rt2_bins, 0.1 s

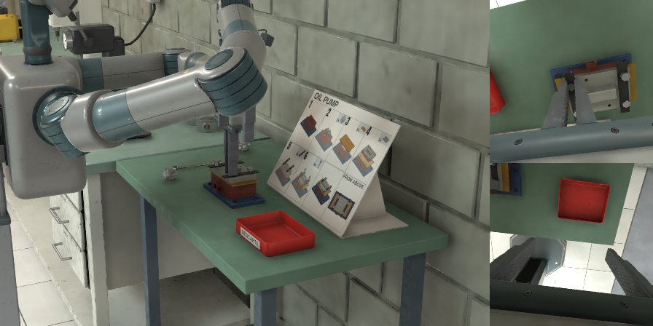R 428 -282 280, 0 0 -100, 0 -100 0, 128. L 525 -36 92, 0 0 -100, 3 100 0, 12. Camera -259 -1834 756, 40 86 -31, 91 -42 0

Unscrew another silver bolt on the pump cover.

0 128 128 128 128 128 128 0 128 128 128 128 128 171 255
